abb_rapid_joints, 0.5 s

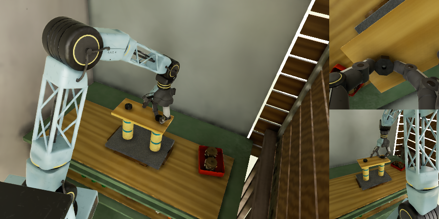R joints 18 16 -14 107 5 57 -71, 569 -291 261, 0 1 -100, 80 60 1, 28, tips 0 -27 175, 30 102 173, 0 24 178, -30 102 173. Torso joints 466. Camera -344 -345 1062, 77 3 -64, 13 -98 12
MoveAbsJ [18.4,16.3,-13.8,107.2,5.1,57.3,-71.3], vmax, fine, tool0;
g_MoveTo 28.2;
Set_thumb [0.0,-27.0,175.4];
Set_index [30.3,102.0,173.3];
Set_middle [0.0,24.5,177.8];
Set_ring [-30.3,101.8,173.4];
Set_torso [465.6];

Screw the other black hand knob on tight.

MoveAbsJ [11.5,16.8,-21.9,107.3,7.7,57.3,-22.2], vmax, fine, tool0;
g_MoveTo 13.4;
Set_thumb [0.0,-0.4,164.6];
Set_index [30.3,94.3,175.8];
Set_middle [0.0,-15.4,158.0];
Set_ring [-30.3,95.1,176.0];
